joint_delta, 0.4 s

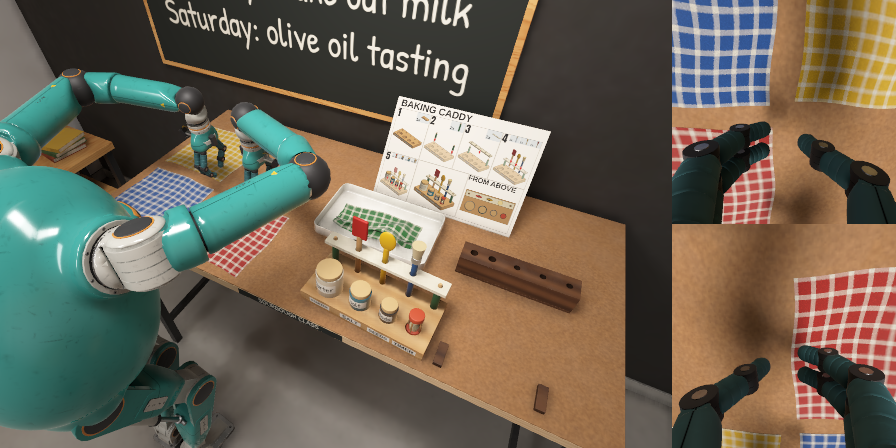R joints 103 51 -74 98 86 -85 -112, 524 -91 87, 9 1 -100, -99 -4 -9, 26, tips 0 -22 146, 12 21 147, -12 21 146. L joints 105 51 -77 99 -93 84 74, 518 89 85, 10 0 -100, 99 3 10, 26, tips 0 22 145, 12 -21 146, -12 -21 146. Torso joints 420. Base. Camera -137 -724 828, 61 35 -71, 50 -86 0

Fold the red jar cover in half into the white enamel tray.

R499500500499500500499499t500499500i500500500m500500500 L500499500499500500500499t500500500i500500500m500499500 B497522499
